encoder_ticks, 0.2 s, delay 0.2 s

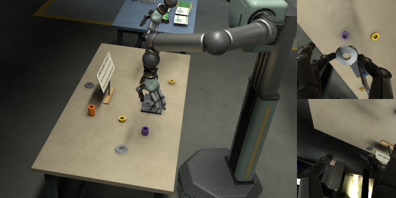R joints 77 69 -78 127 -78 -38 37, 550 -339 1116, 59 -13 -80, -17 95 -28, 64, tips 0 -42 145, 23 102 130, 0 40 147, -23 102 130. L joints 99 37 -115 85 -71 10 -89, 585 266 1029, -2 -1 -100, 70 -72 -1, 50, tips 0 35 145, 23 -78 144, 0 -32 146, -23 -78 144. Torso joints 878. Base. Camera 814 1660 2065, -13 -80 -58, -99 11 7
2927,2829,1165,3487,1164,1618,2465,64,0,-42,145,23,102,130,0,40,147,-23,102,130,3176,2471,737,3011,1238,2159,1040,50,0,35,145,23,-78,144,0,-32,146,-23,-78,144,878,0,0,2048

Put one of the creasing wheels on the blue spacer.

2927,2829,1166,3488,1164,1619,2465,63,0,-42,145,23,102,130,0,40,146,-23,102,130,3211,2368,737,3095,1248,2173,1152,35,0,21,142,23,-78,144,0,-10,140,-23,-78,144,878,0,0,2048
